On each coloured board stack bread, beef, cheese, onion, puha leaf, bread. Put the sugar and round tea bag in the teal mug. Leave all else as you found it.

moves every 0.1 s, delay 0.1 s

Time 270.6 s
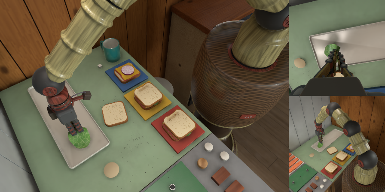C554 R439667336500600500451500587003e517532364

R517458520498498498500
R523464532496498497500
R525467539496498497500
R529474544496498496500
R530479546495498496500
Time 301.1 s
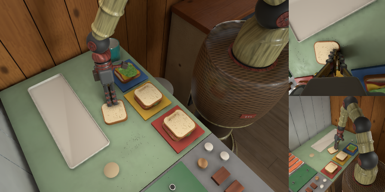C554 R467680374508596474471528592001e518526394

R503480493
R505472490
R505463486
R506457485
R506454487
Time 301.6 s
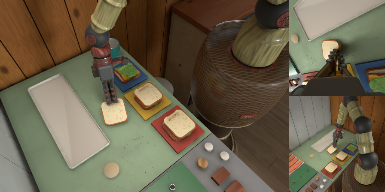C554 R469666369508596474471527592001e525515391

R507457492500502500500
R506469504500508499500
R505481515499515499500
R505490525499519499500
R505493529499520500500
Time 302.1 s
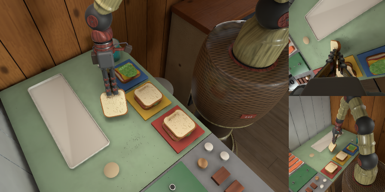C554 R471653372504596473488528595001e535505394

R505494530500520500500
R506495530500520500500
R506494530500520500500
R505494531500520500500
R505494530501520500500
